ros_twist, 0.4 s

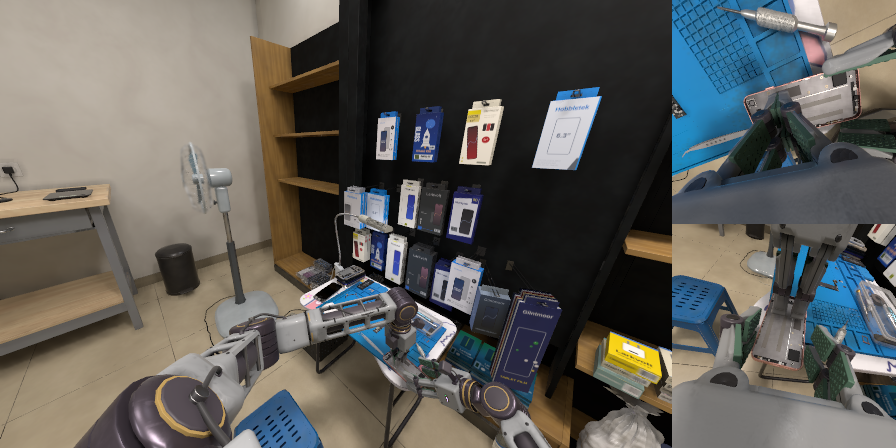R 605 258 34, 9 87 -49, 99 -11 0, 66. L 614 328 27, 11 -2 -99, -13 -99 1, 0. Camera 89 70 692, 64 69 -33, 73 -68 0

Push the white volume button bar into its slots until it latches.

right_twist: {linear: {x: 0.000, y: 0.000, z: 0.000}, angular: {x: 0.00, y: 0.00, z: 0.00}}
right_gripper: {position: 0.057}
left_twist: {linear: {x: -0.002, y: 0.000, z: -0.002}, angular: {x: 0.00, y: 0.02, z: 0.00}}
left_gripper: {position: 0.000}
